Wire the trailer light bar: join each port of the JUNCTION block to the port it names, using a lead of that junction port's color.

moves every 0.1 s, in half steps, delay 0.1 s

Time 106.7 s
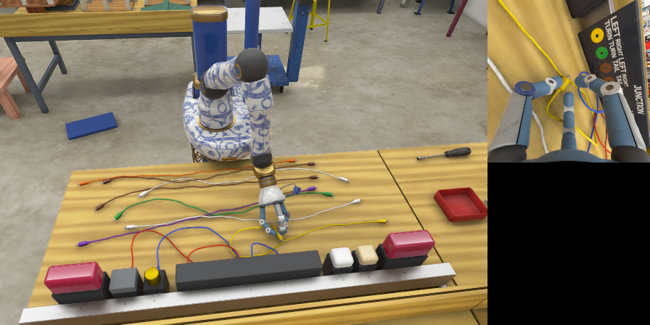C546 R534736402526558422427459445020t500482646i516509647m484509646e508619461

R501512496t500505498i493496497m507496497
R500510500t500506497i492496496m508495496
R498510501i492495497
R497508499m505494498
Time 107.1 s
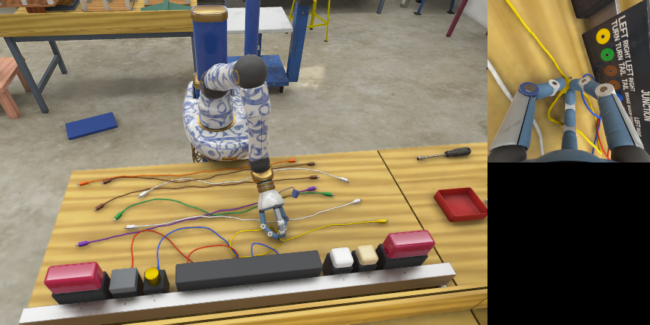C546 R535739402528557423429459443007t500486646i508504644m493509644e507622458

R499506498
Rt500506498i498500499
R497502499
R497492499
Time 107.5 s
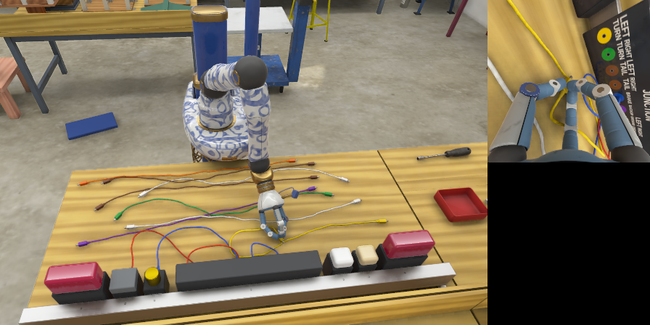C546 R535739402528557423429459443004t500487646i505502643m494510645e507622458

R499480498
R499460498
R500452500t500503499i502502502m500495499
R500468500
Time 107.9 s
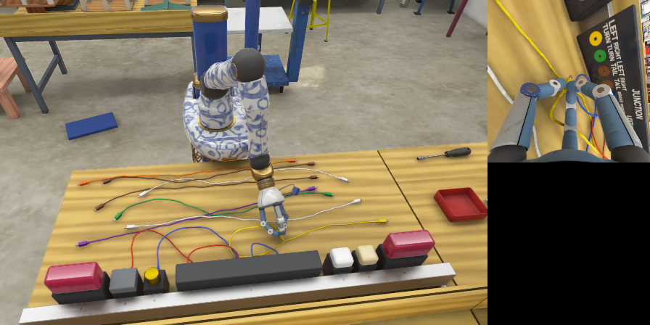C546 R534734401528558423429459443004t500487646i505502643m493509645e506618460

R500490500
hold
hold
R520488491t500505498i499500499m503495498
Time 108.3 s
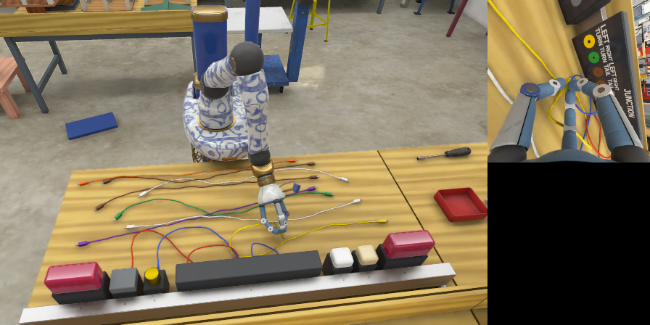C546 R534731401528558423429459443006t500486647i507504645m491509646e504615463

R543478478t500506497i498499498m505494497
R558478466500502500500i497499498
R562482459497508499500t500506497i498499499
R550494463492518496500t500506497i498499499m506493496
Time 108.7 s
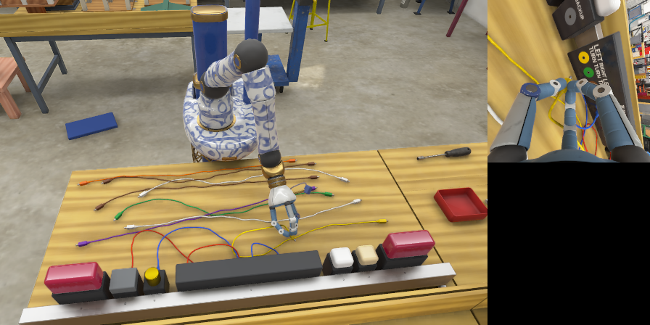C546 R544727395527557423428459444004t500487646i505503643m491509646e507614465

R535506473488526496500t500508497i497498499m508492495
R523512475489526498500t500509496i495497497m510491494
R516516475491520499500t500510496i494497497m511490493
R509510484495512498500t500510495i493496496m512489492
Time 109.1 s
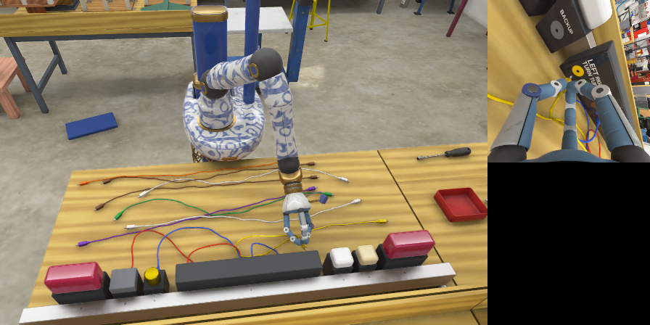C546 R551729388514551415419457461001t500489646i503502642m492508646e518621466

R502504495497504499500t500511494i492496494m513488490
Rt500507496i497498498m508491494
hold
hold
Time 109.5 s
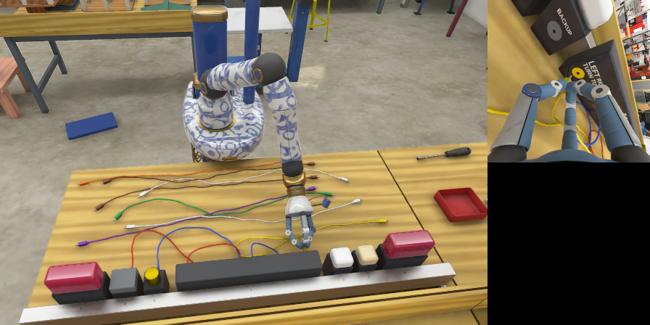C546 R552730387511549414417456464001t500489646i503501642m493508646e521624465

R497496491509510501500
R495494481518520502500
R498492477522522503500t500508496i496498497m509491493
R499494479520520501500t500509495i494497496m510490492
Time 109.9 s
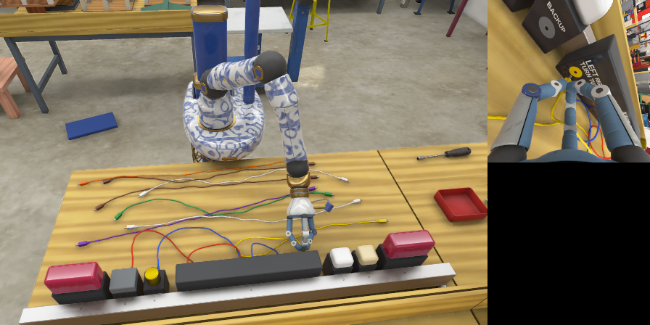C546 R550729384502557418415458469001t500489645i503501642m493508646e522623467

R500496483513512500500t500510495i493496496m512489491
R502498489t500507496i497499498m508491494
R500498489
R502500487
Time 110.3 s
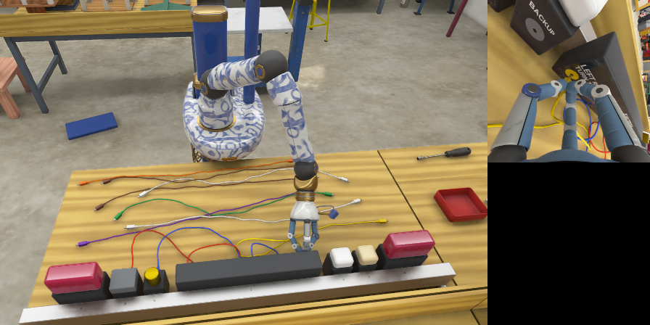C546 R550729381496563422413460472001t500489645i503501642m493508646e522623467

R500502489
R500500489i496498498
R500500489t500509496i494497497m510490492
R498500490t500510495i493496496m512489491
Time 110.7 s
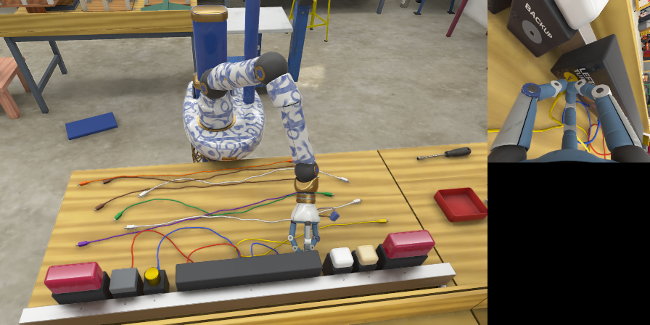C546 R551729379496563423413460472000t500490645i503501642m493508646e523624467

Rm513489491
Rt500510495i493496496
hold
hold
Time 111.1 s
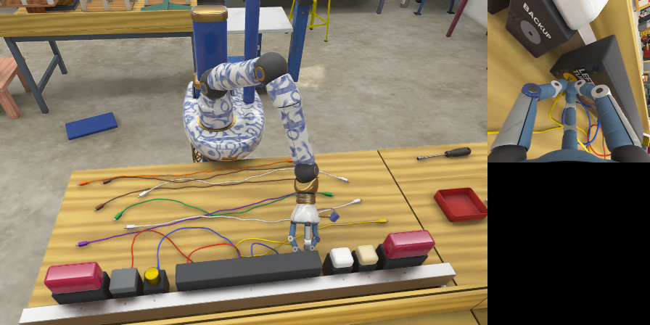C546 R551729379496563423413460472000t500490645i503501642m493508646e522624466

R499500498
R501500502
R498500511
R497498520t500508496i495497497m510490492
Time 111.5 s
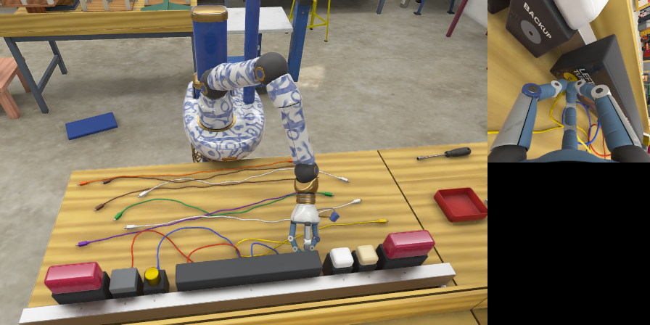C546 R550729379496563422413460472000t500490645i503501642m494508646e523624466

R497498516t500506497i497499498m507491494
hold
hold
Rt500503499i501501501m503493497
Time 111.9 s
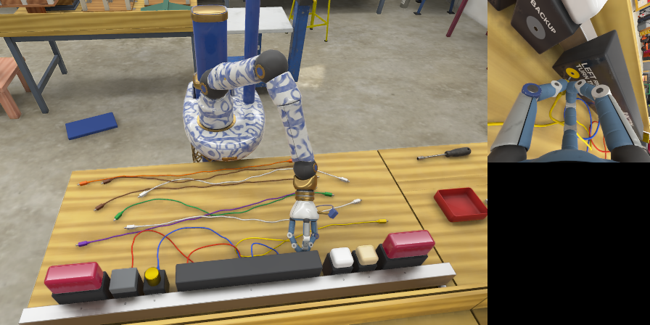C546 R550729382496563422413460472000t500490645i503501642m493508646e522623468

hold
hold
Rt500504498i499500500
hold
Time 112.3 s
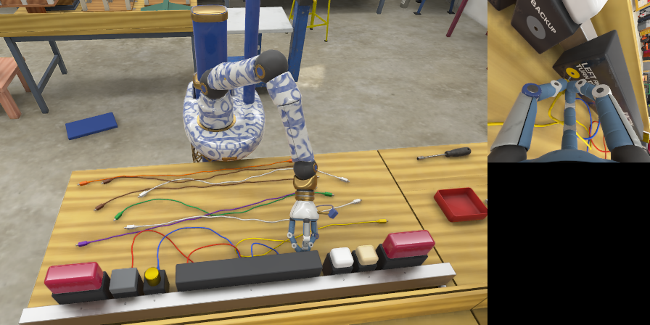C546 R550729382496563422413460472001t500489646i504502643m492508646e522623468

R501500515t500503499i500500501m504495497
R502500542498502501500i501501501m503495497
R519504557496502499500t500502499i502501501m502496498
R546514551494500500500
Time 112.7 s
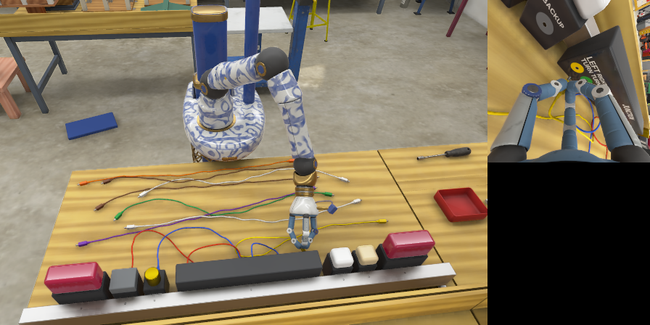C546 R551729388496562422412460473002t500489646i504502643m492508646e523622469

R563526539494502500500t500502499i502501501m502496498
R567534531494502500500
R552538521496500499500e542544510
R529538509497500499500
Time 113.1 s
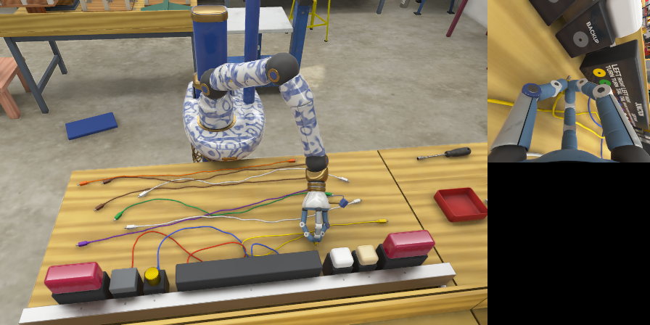C546 R564735396495558419412459475003t500489646i506503644m492508646e531627472

R510530503
R503522501
R500520500
R497518499i497501499
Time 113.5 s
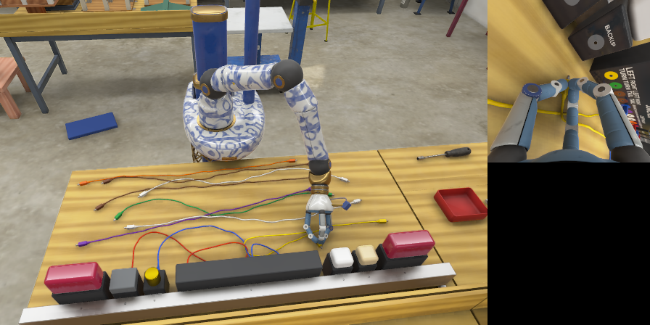C546 R567740397496557418412459476004t500490645i509502645m500511642e536634473

R495508498i496500499m495492502
R495492498t500502499i495500498m495492501
R495474498t500503499m496492501
R497456499i495500498
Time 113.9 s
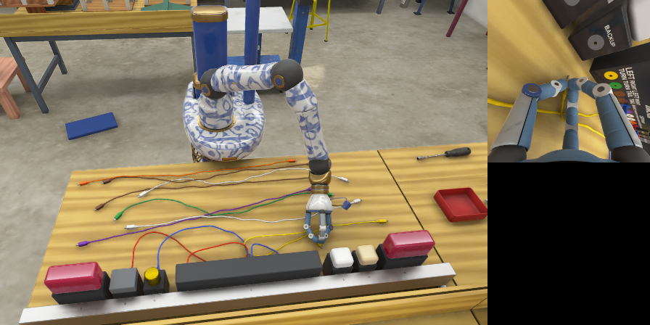C546 R566739396495558418412459476002t500490645i508502645m497508644e536633473

R500458500m501496499
R498478501t500502499
Rt500498501i501502501m497500501
Rt500501500i497500499m502498499
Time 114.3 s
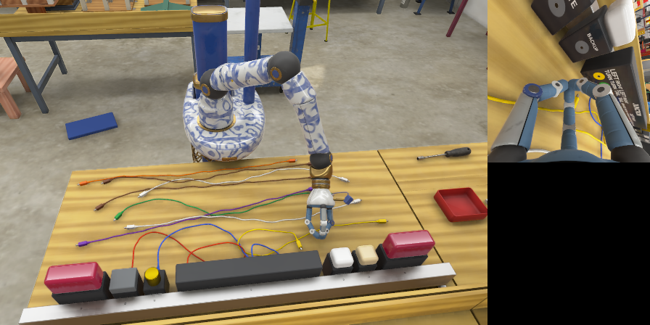C546 R566732396496558419412459476000t500491645i507503645m494505645e533627475

Rt500503499i495499498m503497498
hold
Rm504498498
Rt500499501i500501501m499501501
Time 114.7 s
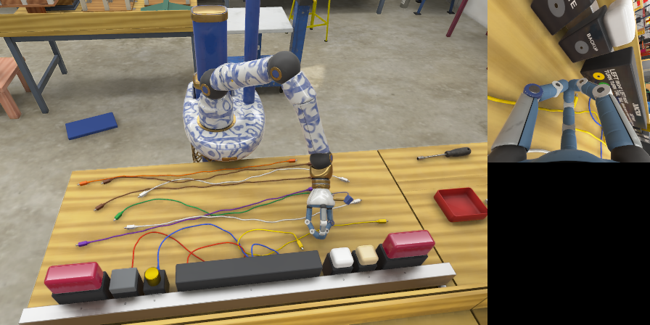C546 R566732396495558418412459476000t500491645i507503645m494504645e533627475

Rt500501500i499500500m501499500
R494488502
R486468507t500499501i501501501m498501501
R465460502
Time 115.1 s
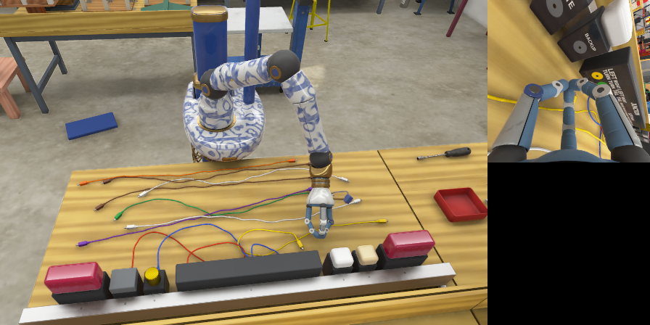C546 R565730397496558418412459476001t500491646i507504646m493504645e532626475

R452472492
R469490490
hold
hold
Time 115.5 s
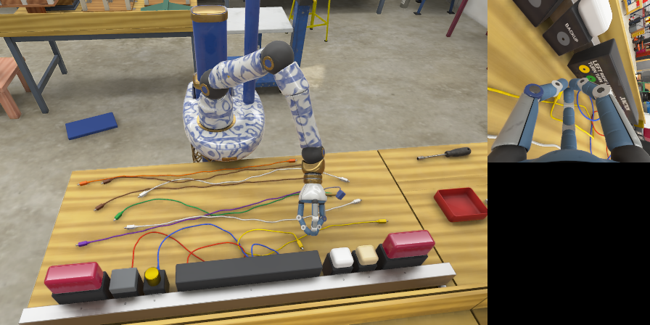C546 R558726396496558419412459476004t500490647i508505646m491505646e527620476

Rt500497500i503502500m497502500
Rt500491500i508505500m492504500
Rt500489500i511506500m490506500
Rt500491500
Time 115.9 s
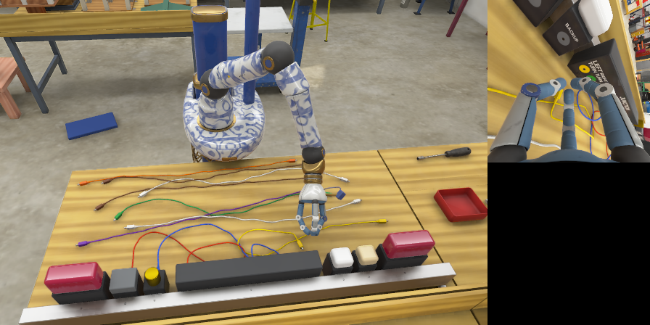C546 R558726396496558419412459476018t500482647i514508646m485508646e528620476

hold
hold
hold
hold
R499496504
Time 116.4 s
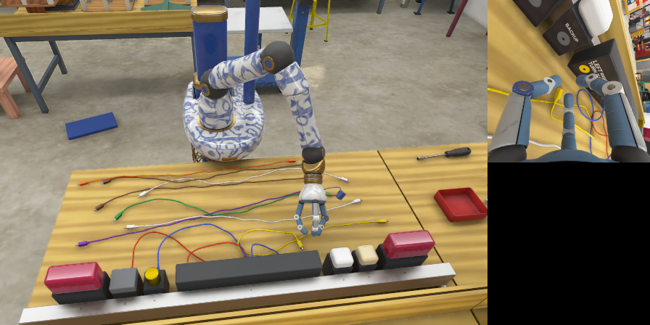C546 R558726396495558419412459476028t500478647i519511647m481511646e528620476

R501484521
R501474538
R502474552
R503480561
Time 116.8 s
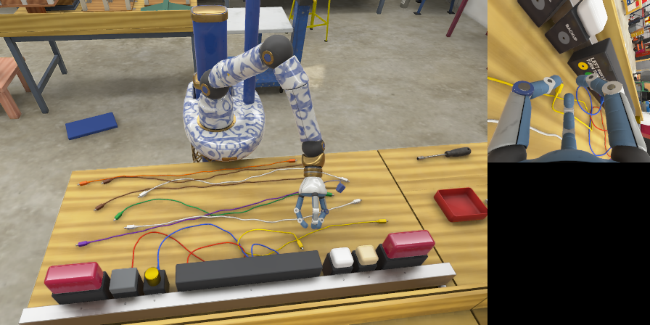C546 R558722402496558418412459476028t500478647i520511647m481511646e527617479

R502488552
R502496540
R501500521
hold
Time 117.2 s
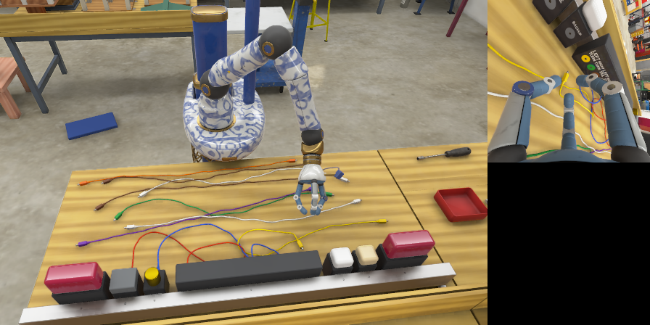C546 R559720412496558418412459476028t500478647i520511647m481511646e526612484

hold
R497504497
R480520490
R460536485500498500500
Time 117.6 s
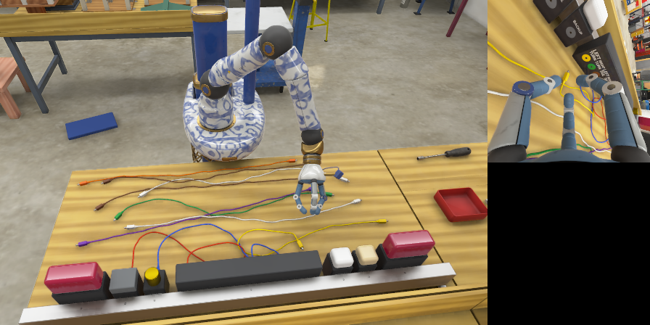C546 R558720412496558418412459476028t500478647i520511647m481511646e526613484

R460536483500490500500
R467526486500480500500
R474518492500472500500
R479514495500468500500
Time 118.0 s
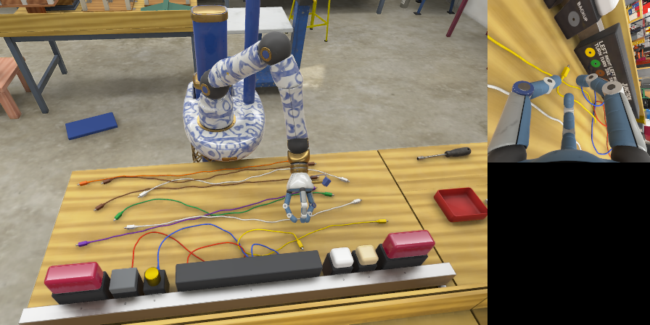C546 R551727409504558418415459467028t500478647i520511647m481511646e525615479

R480516492500472500500
R480516492500478500500
R488510496
hold
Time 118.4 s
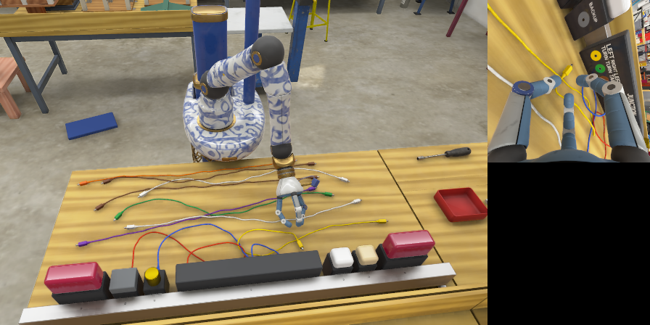C546 R547731407519558421423459451028t500478647i520511647m481511646e519615473

hold
hold
hold
R505508479500494500500
R510516456500490500500
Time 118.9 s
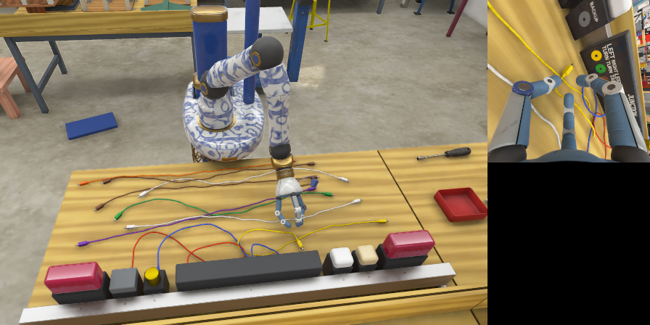C546 R547731407520558421423459451028t500478647i520511647m481511646e519615473

R513520447499490498500
R512522451499490498500t500503500i497499500m502499500
R509524465498492501500t500509500i493496500m506496500
R504524482t500512500i490494500m510494500
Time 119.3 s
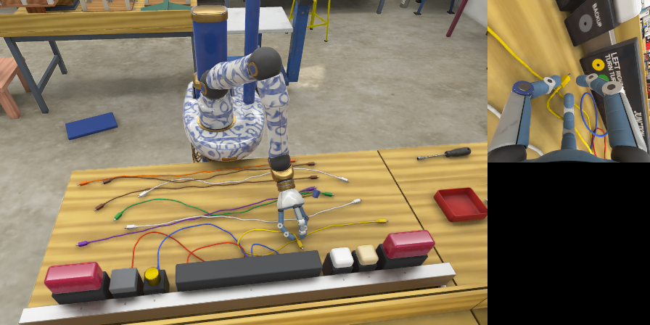C546 R550735397526558422426460446028t500478647i519511647m481511646e517621465

R502518493500498500500t500502499i498499499m501499499
R501512497t500505498i493496497m506496498
R500510500t500508496i491495495m508494495
R498512501m508494497
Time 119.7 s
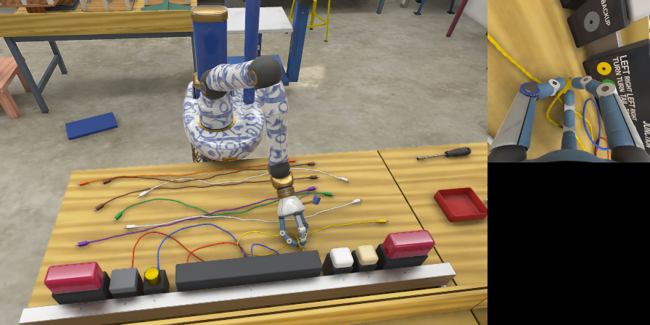C546 R551739395527557423428459444013t500485646i512507646m488509645e518625462

Ri494497498
R498508501
hold
R498504501
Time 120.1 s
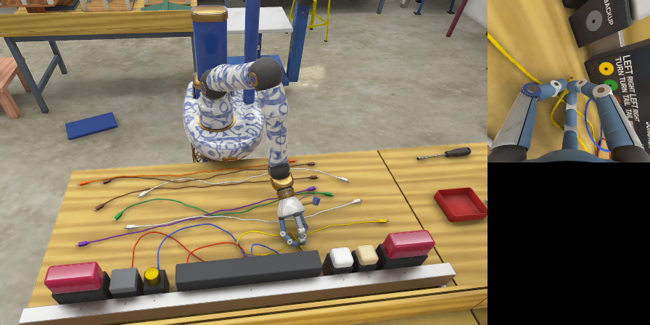C546 R551740395527557422428459444004t500489646i505503643m491511645e518626462

R498494501
R498478501
R498458501t500505498i500501500m503492497
R498452501t500504498i501501500m502493498
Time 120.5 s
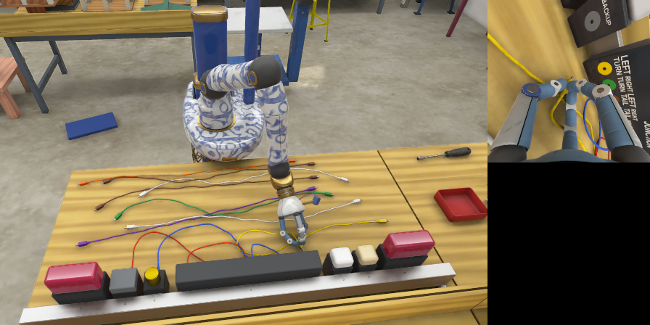C546 R551738395527557423428459444004t500488646i505503643m491510645e517624463

R500468500
Rt500504499i502501502m501494499
Rt500504499m501495499
Ri502501501
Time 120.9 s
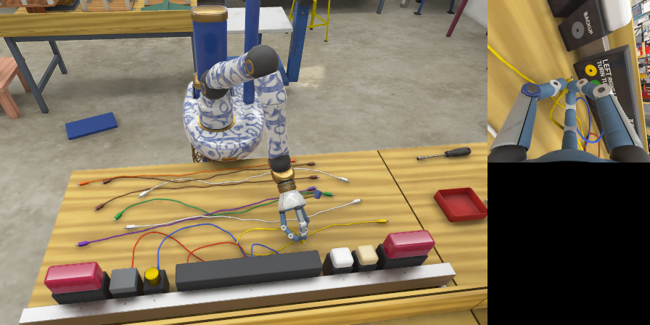C546 R551731395527557423428459444006t500487647i506503643m490510646e515619466

R500496500499502498500t500506497i499499499m504494497
R500484500497508499500t500507497i497498498m505493497
R499474498493514498500m506493497
R500478494489524498500t500507497
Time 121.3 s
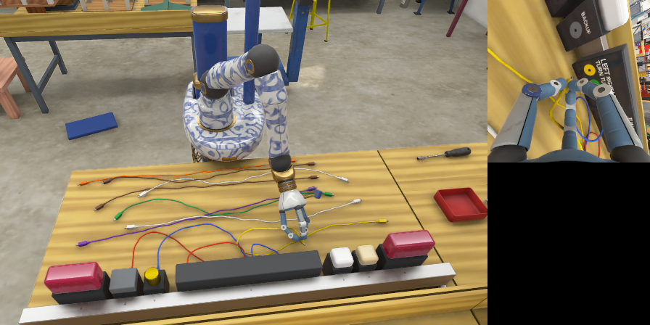C546 R550730395525557422426459447006t500488647i506503644m490510646e516618467

R503490484486530497500
R504506469490522497500t500508496i497498498m507491495
R504518458t500510495i495498497m508490494
R502514470498502501500t500507497i499500500m505492497
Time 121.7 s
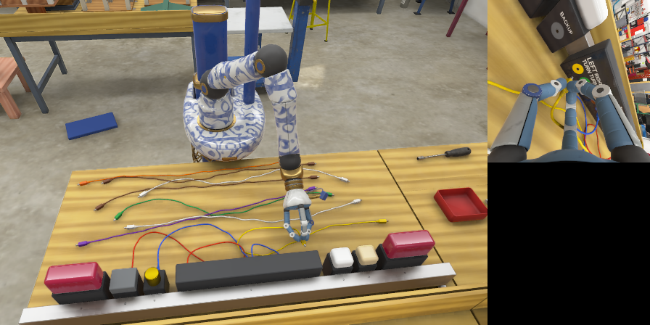C546 R551728391512550414417457463004t500488647i504502643m491510646e522621470

Rt500508496i498499499m506491496
Rt500510495i496498498m508490494
Ri495497497m509490494
hold
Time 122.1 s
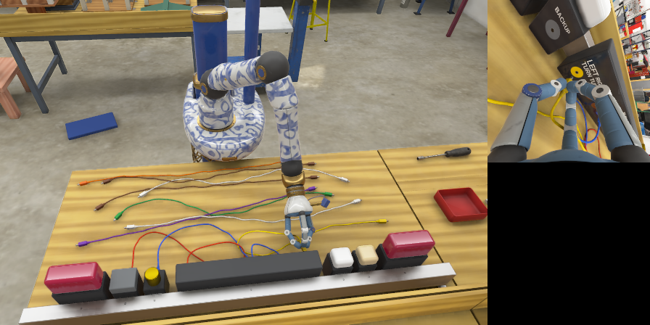C546 R551729387511549413417456465003t500488647i504502643m491510646e523624468

hold
R498498490506506500500
R500498481513512502500
R501496478518514502500e509496514
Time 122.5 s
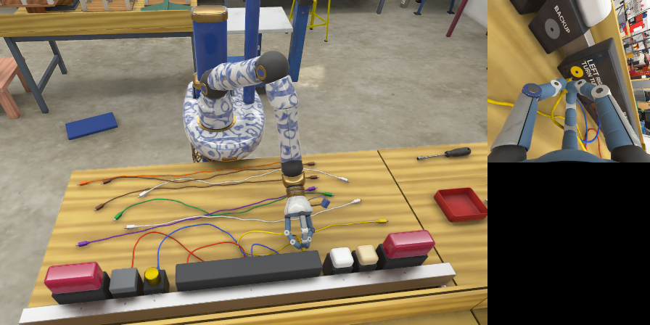C546 R550729386510550414417457465003t500488647i503502643m492510646e523624468

R502496482515512501500e511498513
R503496486509506501500t500511495i495497497m510489493
R502498487t500510495i496498498m508490494
R502500489
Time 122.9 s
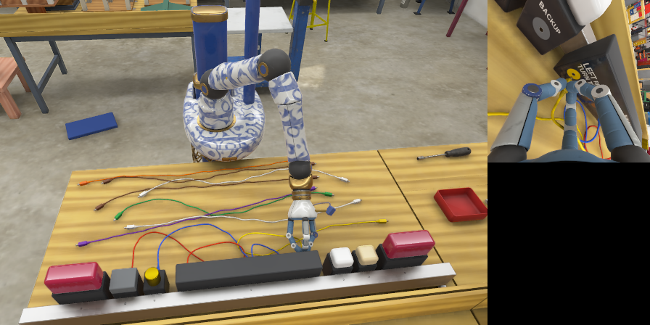C546 R550729382502559419414459468003t500488647i503502643m492510646e525623470

R502500489
R500500489
R498500490
R498500490t500511495i495498497m509490494
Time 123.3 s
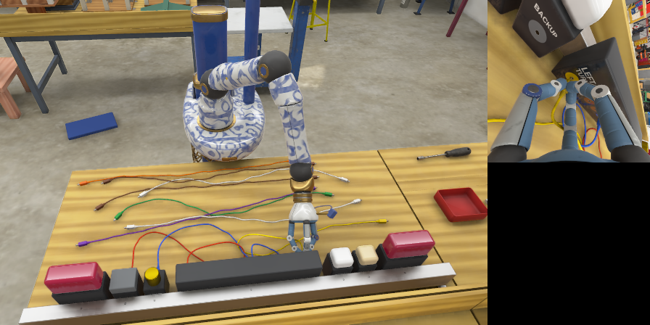C546 R551729380502559420415459468003t500488647i503502643m491510646e525624469

R500502489t500512494i494497496m511489492
Rt500513493i492495495m513488491
hold
Rt500514493i492495495m514487491
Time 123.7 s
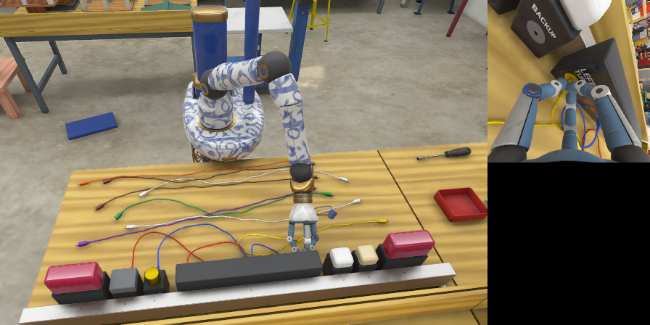C546 R551729379502559419415459468002t500489647i503502642m491510646e525624469

hold
hold
R499500496t500512494i494496496m512489492
R499500498t500505497i501501500m505493496
R500500500t500496499i510506503m496498500
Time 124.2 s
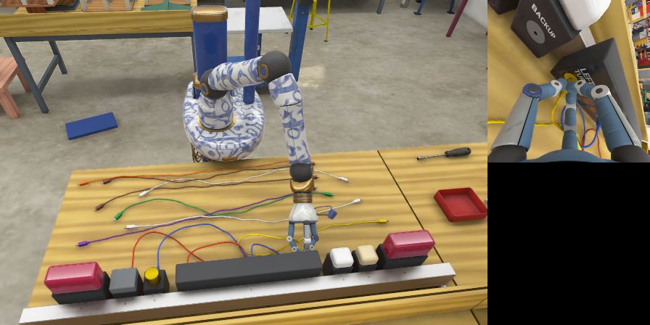C546 R551729379502559419415459468002t500488647i503502643m491510646e525624469

Rt500493500i513507504m493500501
R499500498500494500500t500493500i512507504m492500501
R498500501500490500500m493500501
R495506515500488500500t500499500m497500500
